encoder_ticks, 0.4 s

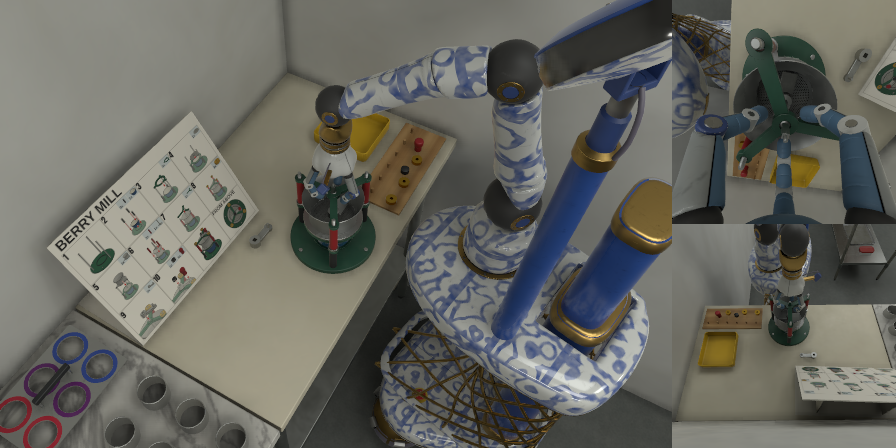R joints -54 7 -28 118 4 55 27, 383 168 181, 1 0 -100, 100 -6 1, 43, tips 0 -29 146, 25 15 146, -26 15 146. Torso joints 557. Base. Camera -158 788 1222, 38 -44 -82, -75 -66 1
1439,2131,1733,3393,2090,2672,2358,43,0,-29,146,25,15,146,-26,15,146,557,0,0,2048

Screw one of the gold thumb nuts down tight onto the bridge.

1460,2059,1736,3367,2052,2761,2167,37,0,-28,147,24,14,147,-24,14,147,557,0,0,2048
